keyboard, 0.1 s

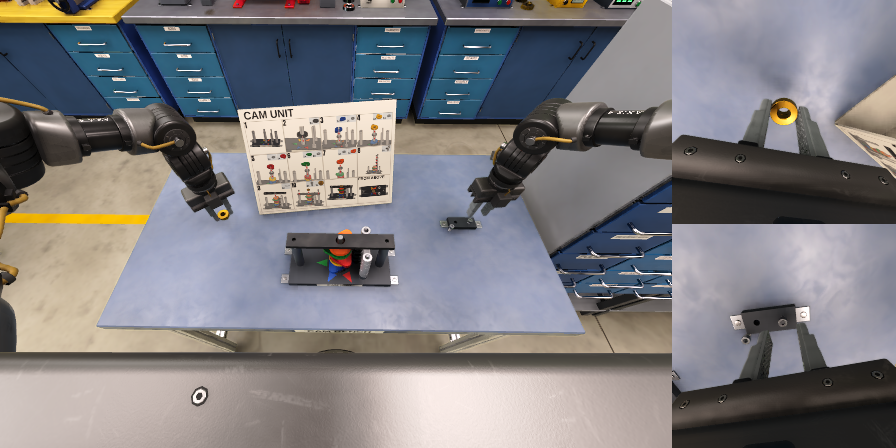R 404 601 428, 0 100 0, 100 0 9, 31. L -329 616 433, 0 100 1, 82 0 57, 31. Base. Head 0 57. Camera 1521, 0 84 54, 100 0 0

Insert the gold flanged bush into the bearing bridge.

L> d15 r17 s6 x12
